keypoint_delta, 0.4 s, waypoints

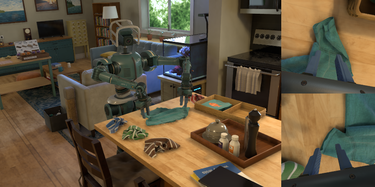R 1 777 1744, 13 99 9, 67 -15 73, 34. L 282 786 1930, -10 99 -10, 59 -2 -81, 34. Base. Camera 843, -2 33 94, 100 5 0

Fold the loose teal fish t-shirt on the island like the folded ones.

R530495511515498480475505504 L495494489506499497506501497 B500500500
